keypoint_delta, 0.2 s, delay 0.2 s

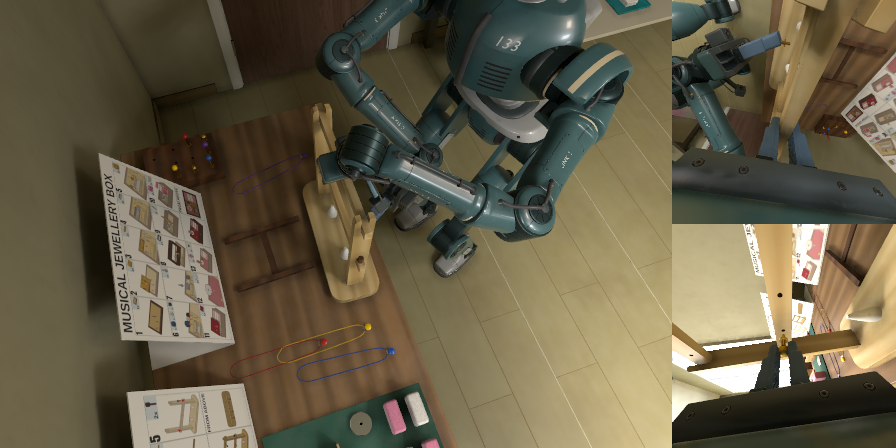R 56 925 457, -66 6 -75, -6 99 13, 13. L 2 769 490, -15 90 41, -95 -2 -31, 14. Base. Camera 1097, -1 90 44, 100 2 0

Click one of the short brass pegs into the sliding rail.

R498501498499512501501487498 L498515499517502504492501496 B500500500
